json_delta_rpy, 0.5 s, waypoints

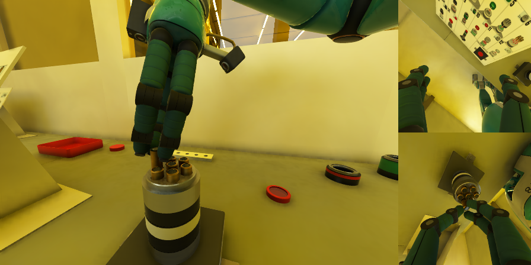R 334 -49 150, -15 27 -95, -98 8 18, 1, tips 0 -9 146, 12 12 147, -12 5 146. L 361 329 308, 24 0 -97, 0 -100 0, 126, tips 0 75 145, 12 -74 147, -12 -74 147. Base. Camera 191 -38 191, 89 -39 -22, -40 -91 0

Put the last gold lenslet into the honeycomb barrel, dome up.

{"right": {"position": {"x": 0.2, "y": -0.1, "z": -6.1}, "rotation": {"roll": -0.2, "pitch": 0.3, "yaw": 0.0}, "grip": 0.00, "thumb": {"thumb_x": 0.0, "thumb_y": 4.0, "thumb_z": -1.7}, "index": {"index_x": 0.0, "index_y": -5.1, "index_z": -1.6}, "middle": {"middle_x": 0.0, "middle_y": 0.6, "middle_z": -0.1}}, "left": {"position": {"x": 0.1, "y": -0.2, "z": 0.2}}, "base": {"forward": 0.0, "left": 0.2, "turn_left": 0.0}}
